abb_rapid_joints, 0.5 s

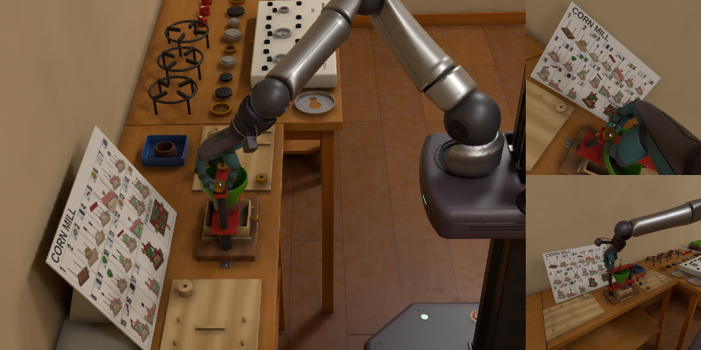R joints 41 55 83 102 -93 61 73, 588 97 203, 0 0 -100, 100 -8 0, 19, tips 12 29 124, 24 63 125, 6 63 125, -10 43 56, -22 42 51. Torso joints 674. Base. Camera 390 1398 1279, 6 -78 -63, -100 -4 -5
MoveAbsJ [41.1,55.0,82.6,102.5,-92.9,61.4,73.3], vmax, fine, tool0;
g_MoveTo 19.2;
Set_thumb [11.8,29.1,123.5];
Set_index [23.9,63.2,125.5];
Set_middle [5.6,63.3,125.3];
Set_ring [-10.0,43.1,55.6];
Set_little [-22.0,42.0,50.8];
Set_torso [674.3];
Set_base [0.0,0.0,0.0];

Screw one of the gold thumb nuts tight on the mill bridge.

MoveAbsJ [41.0,54.7,82.8,102.3,-92.5,61.8,73.6], vmax, fine, tool0;
g_MoveTo 29.4;
Set_thumb [11.3,22.3,123.3];
Set_index [26.2,70.1,125.3];
Set_middle [5.7,70.8,125.1];
Set_ring [-10.3,42.6,55.7];
Set_little [-21.4,41.6,51.2];
Set_base [0.1,0.0,0.0];
